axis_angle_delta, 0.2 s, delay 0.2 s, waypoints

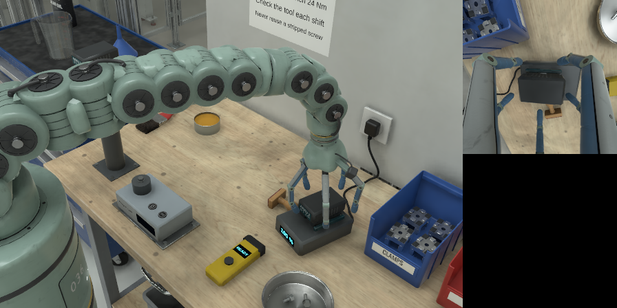R 654 255 97, 12 4 -99, -91 40 -10, 124, tips 0 -68 191, 64 -21 192, 40 55 192, -40 55 192, -65 -21 192. Camera 447 -596 906, -1 79 -62, 100 2 0

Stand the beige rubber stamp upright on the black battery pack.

position: -3.5 3.5 4.9; rotation: -0.61 -0.29 0.74 0.1; gripper: 9.1; thumb: 0.0 1.3 0.0; index: -1.9 0.6 -0.1; middle: -1.2 -1.7 0.0; ring: 1.2 -1.7 0.0; little: 1.9 0.7 0.0
